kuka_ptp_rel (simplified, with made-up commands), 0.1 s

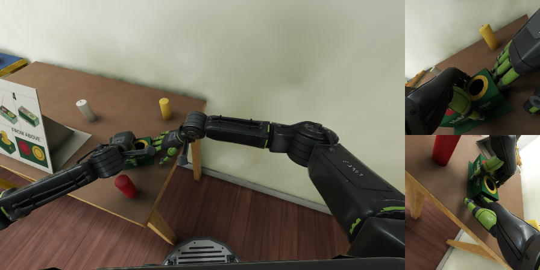R joints 64 13 -87 86 59 -54 -2, 453 85 -2, 10 -13 -99, 25 96 -10, 48, tips 69 88 87, 35 146 93, 6 156 99, -23 148 94, -49 123 83. L joints 33 55 -60 123 6 -76 78, 462 242 29, 22 5 -97, -95 -20 -23, 61, tips 15 6 124, 15 -97 126, 6 -44 66, -10 -40 59, -21 -40 53. Torso joints 461. Base. Camera 96 -1 573, 62 -2 -79, -3 -100 0

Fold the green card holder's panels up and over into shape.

R: PTP_REL {A1 0.40, A2 0.47, A3 0.32, A4 0.69, A5 0.39, A6 -0.48, A7 0.00}
R: GRIP(42.4)
L: PTP_REL {A1 -0.01, A2 0.00, A3 -0.01, A4 0.06, A5 -0.04, A6 -0.06, A7 0.02}
L: GRIP(46.9)
L: SET_thumb({thumb_x 0.0, thumb_y 1.0, thumb_z -0.5})
L: SET_index({index_x 0.0, index_y -1.1, index_z -0.4})
L: SET_little({little_x -0.3, little_y -0.6, little_z -1.0})
